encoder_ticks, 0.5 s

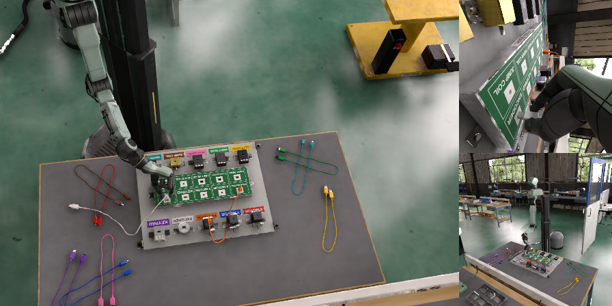R joints -61 -1 96 41 -46 -106, 266 536 873, 47 58 -67, -73 68 9, 3, tips 20 41 149, 22 72 150, 9 54 76, -14 52 67. Torso joints 729. Base. Camera 858 1120 2754, -43 -23 -87, -59 80 8
1349,2035,3144,2518,1522,842,3,20,41,149,22,72,150,9,54,76,-14,52,67,729,0,0,2048

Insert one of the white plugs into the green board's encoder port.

1347,2046,3130,2517,1525,842,0,21,58,143,24,56,145,9,54,76,-14,52,67,729,0,0,2048
